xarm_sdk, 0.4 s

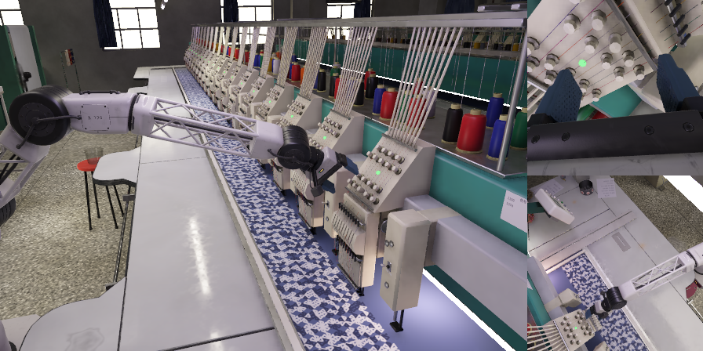R 1158 -149 424, 81 0 -58, -52 45 -73, 84. Camera 679 -1104 850, 23 90 -37, 97 -26 -2
arm.set_servo_cartesian([1158.5, -149.5, 424.1, -128.8, 21.2, -106.3])
arm.set_gripper_position(762)

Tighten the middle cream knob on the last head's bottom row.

arm.set_servo_cartesian([1118.4, -149.7, 453.1, -129.0, 21.2, -106.3])
arm.set_gripper_position(849)
